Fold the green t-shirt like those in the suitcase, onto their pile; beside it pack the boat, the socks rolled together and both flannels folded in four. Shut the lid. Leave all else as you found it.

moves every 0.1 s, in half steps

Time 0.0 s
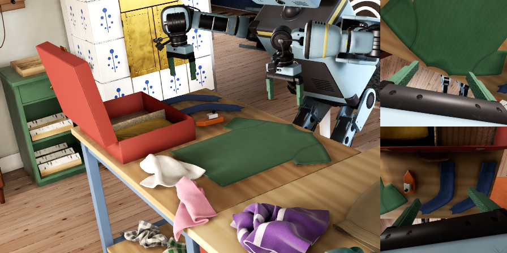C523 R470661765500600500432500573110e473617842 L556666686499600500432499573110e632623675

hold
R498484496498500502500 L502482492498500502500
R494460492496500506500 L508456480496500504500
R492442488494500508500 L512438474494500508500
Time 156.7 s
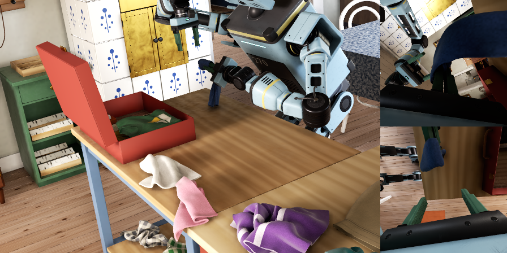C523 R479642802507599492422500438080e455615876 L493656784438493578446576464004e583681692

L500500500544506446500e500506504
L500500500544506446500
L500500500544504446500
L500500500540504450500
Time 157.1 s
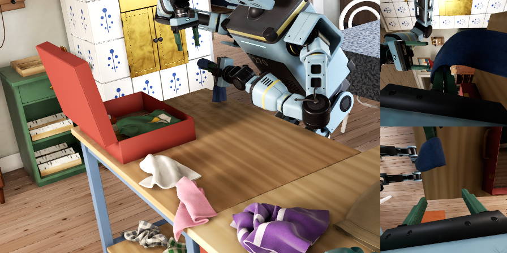C523 R479642802507599492422500438080e455615876 L493656784438493578482598494004e584682693

L500500500526502470500
L500500500510502488500
hold
hold
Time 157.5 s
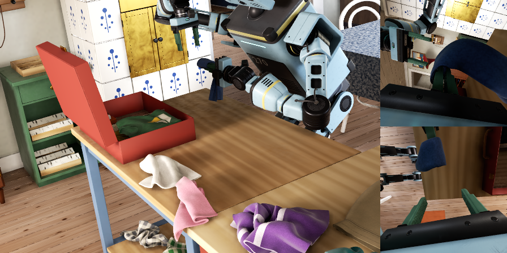C523 R479642802507599492422500438080e455615876 L493656784438493578496600506004e584683693

hold
hold
hold
hold
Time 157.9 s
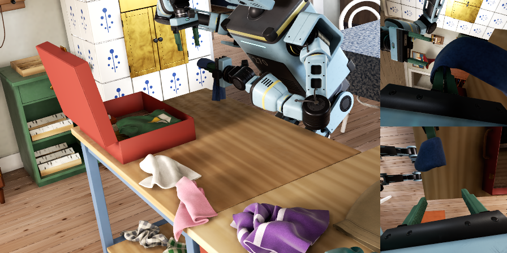C523 R479642802507599492422500438080e455615876 L493656784438493578496600505004e584683693

hold
hold
hold
hold
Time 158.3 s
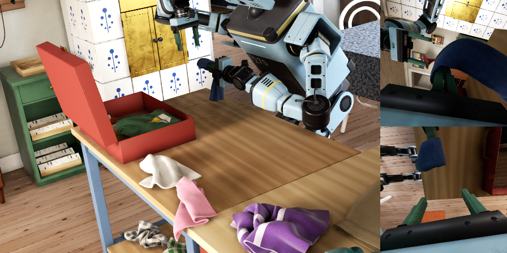C523 R479642802507599492422500438080e455615876 L493656784438493578496600505004e584683693

hold
hold
hold
hold
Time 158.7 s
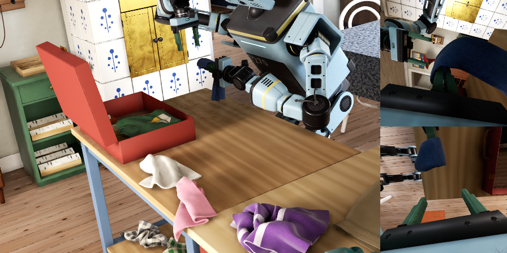C523 R479642802507599492422500438080e455615876 L493656784438493578496600505004e584683693

hold
hold
hold
hold
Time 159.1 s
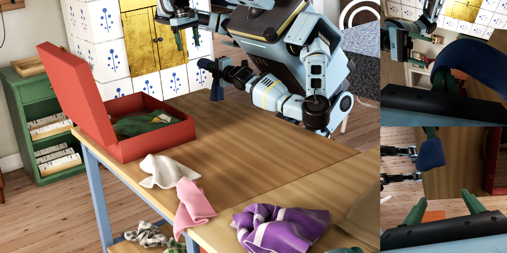C523 R479642802507599492422500438080e455615876 L493656784438493578496600505004e584683693

hold
hold
hold
hold
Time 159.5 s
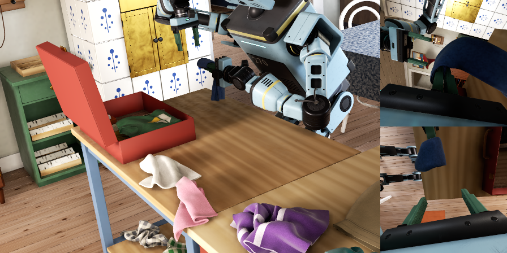C523 R479642802507599492422500438080e455615876 L493656784438493578496600505004e584683693

hold
hold
hold
hold
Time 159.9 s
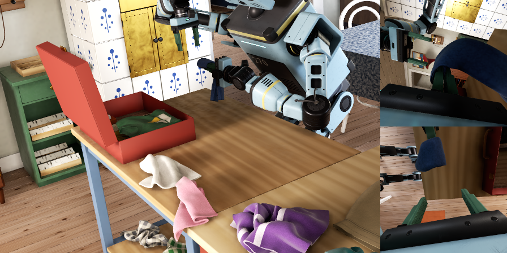C523 R479642802507599492422500438080e455615876 L493656784438493578496600505004e584683693

hold
hold
hold
hold
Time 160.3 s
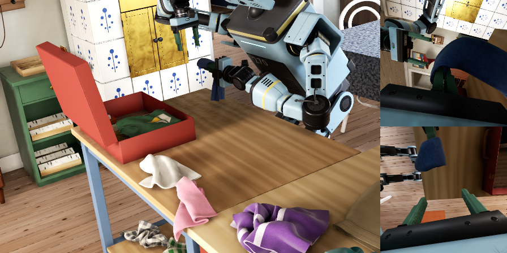C523 R479642802507599492422500438080e455615876 L493656784438493578496600505004e584683693

hold
Le500490494
Le498472484
Le496456476
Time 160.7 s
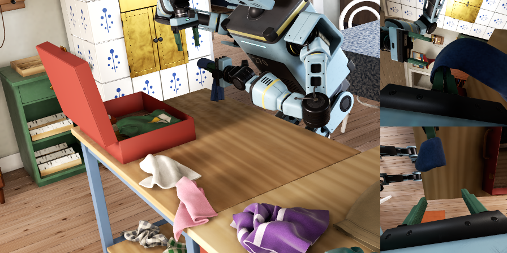C523 R479642802507599492422500438080e455615876 L493656784438493578496600505004e583680692

Le494450476
Le494448478
Le492448480
Le492452484
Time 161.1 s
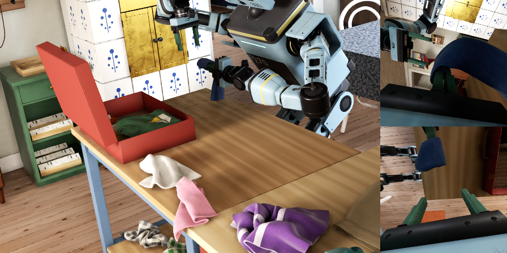C523 R479642802507599492422500438080e455615876 L493656784438493578496600505004e582669687

Le494462488
hold
hold
hold
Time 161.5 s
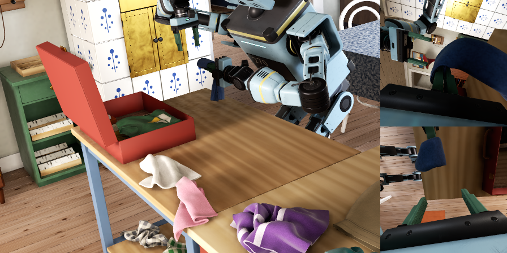C523 R479642802507599492422500438080e455615876 L493656784438493578496600505004e581664685

Le498490498
hold
hold
hold
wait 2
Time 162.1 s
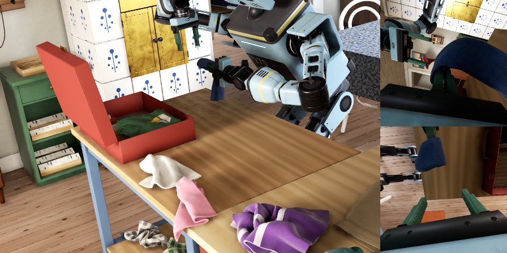C523 R479642802507599492422500438080e455616876 L493656784438493578496600505004e581663685

L500500498518502478500
L500500498538504456500
L500500500544504446500
L498500500544504446500
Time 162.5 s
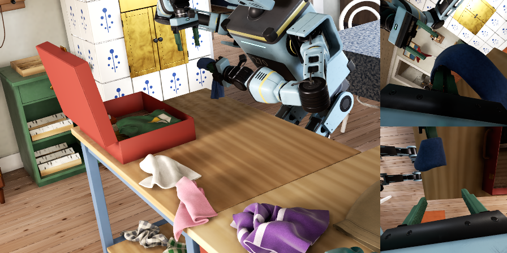C523 R479642802507599492422500438080e455616876 L493656784438493578527592530004e581664685

L498500500544504446500
L500502500544506446500
L500500500544506446500
L500500500544504446500
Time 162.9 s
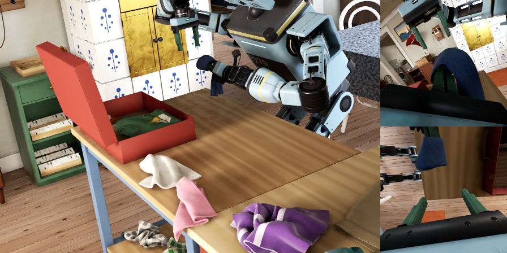C523 R479642802507599492422500438080e455616876 L493656784438493578561559553004e581664685

L500500500544504448500
L500500500544504448500
L500500500544506446500
L500500500544506446500
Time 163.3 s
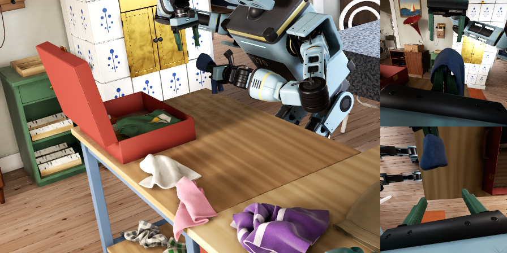C523 R479642802507599492422500438080e455616876 L493656784438493578577511562004e581664685

L500500500544504448500
L500500500542504448500
L500500500542506446500
L500500500540504450500
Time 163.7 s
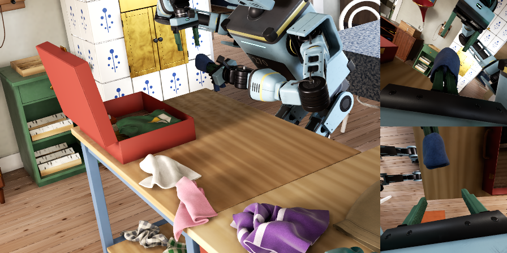C523 R479642802507599492422500438080e455616876 L493656784438493578574461555004e581663685

L500500500526502470500
hold
hold
L500500500500500500500
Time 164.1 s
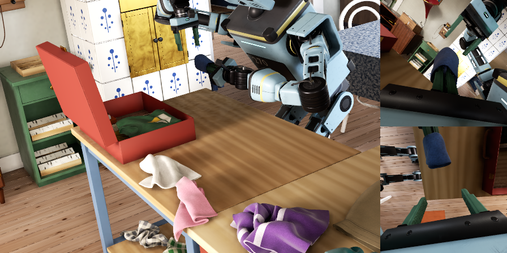C523 R479642802507599492422500438080e455616876 L493656784438493578570450551004e581664685

hold
hold
hold
hold
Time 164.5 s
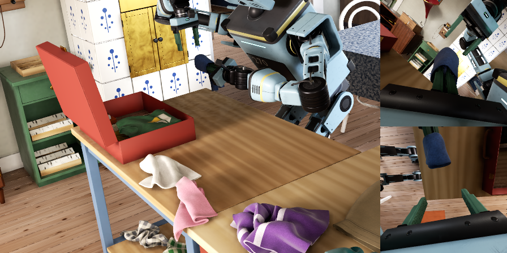C523 R479642802507599492422500438080e455616876 L493656784438493578570450551004e581664685

hold
hold
hold
hold
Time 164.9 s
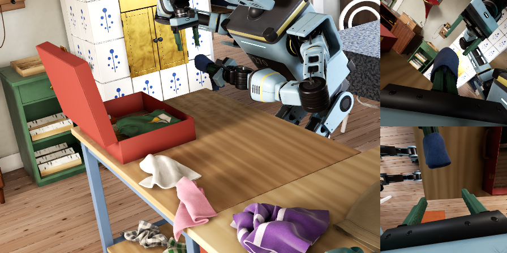C523 R479642802507599492422500438080e455616876 L493656784438493578570450551004e581663685

hold
hold
hold
hold
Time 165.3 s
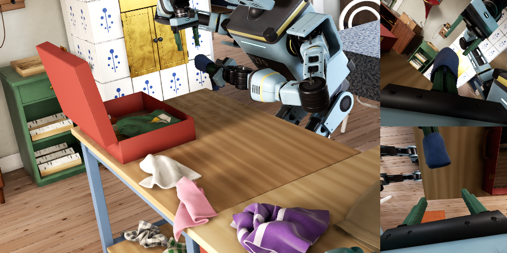C523 R479642802507599492422500438080e455616876 L493656784438493578570450551004e581663685

hold
hold
hold
hold
hold
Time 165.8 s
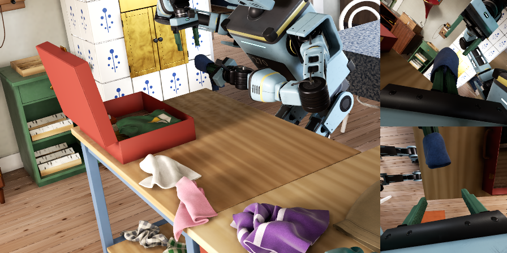C523 R479642802507599492422500438080e455616876 L493656784438493578570450551004e581663685

hold
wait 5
L500500500516502480500
L500500500534504458500
L500502500540504450500
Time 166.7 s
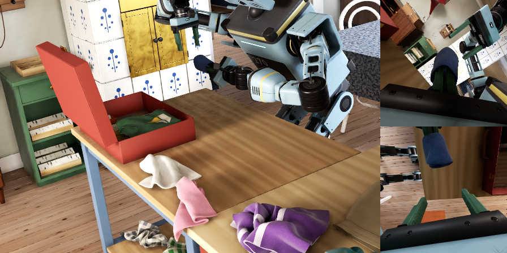C523 R479642802507599492422500438080e455616876 L493656784438493578562435544004e581663685

L500502500540504450500
L500500500542504452500
L500500500542504452500
L500500500540504450500
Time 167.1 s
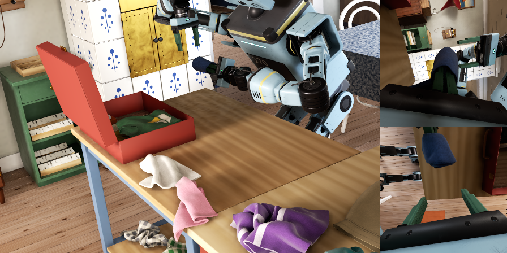C523 R479642802507599492422500438080e455616876 L493656784438493578533407517004e581664685

L500500500540504450500
L500500500540504452500
L500500500540504452500
L500500500540504452500
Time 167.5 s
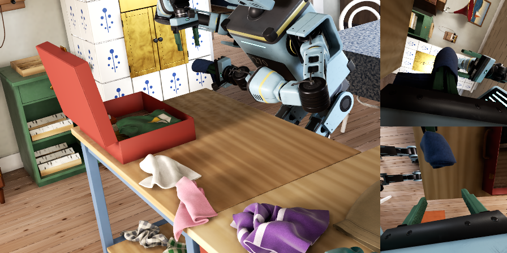C523 R479642802507599492422500438080e455616876 L493656784438493578491402484004e581664685

L500502500540504450500
L500502500540504450500
L500500500540504452500
L500500500540504452500
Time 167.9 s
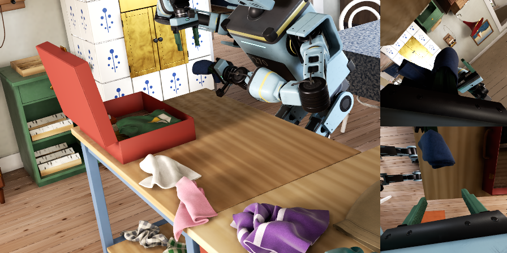C523 R479642802507599492422500438080e455616876 L493656784438493578456420458004e581664685

L500500502538504454500
L500500500524504472500
L500500500
hold
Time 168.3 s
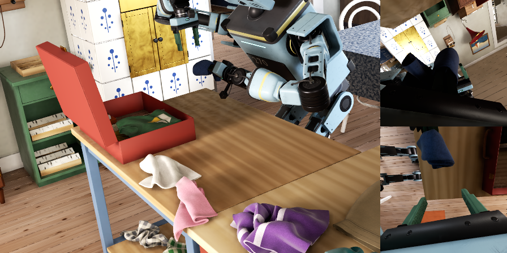C523 R479642802507599492422500438080e455616876 L493656784438493578443436449004e581663685

hold
hold
hold
hold
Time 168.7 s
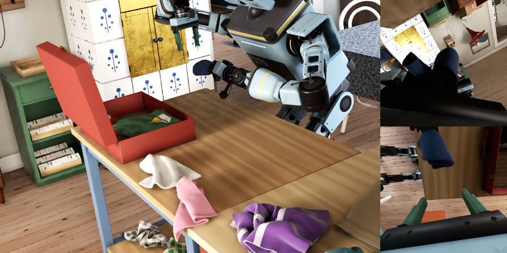C523 R479642802507599492422500438080e455616876 L493656784438493578443436449004e581663685

hold
hold
hold
R504520494504500502510
R508538486506500506520
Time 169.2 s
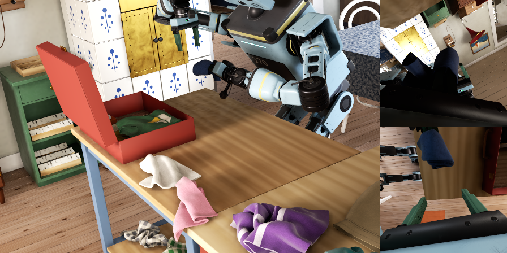C523 R479643802506600493422500438088e455616875 L493656784438493578443435449004e581663685

R510546482508500506500
R510546484508500506510
R510544484506500506500
R510540484506500506500
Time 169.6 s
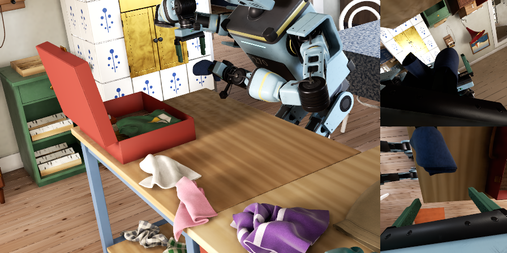C523 R481653798501600498422500438110e454619869 L493656784438493578443436449004e581663685

R510534484
R510528484
R512524484e502502482
R512520484
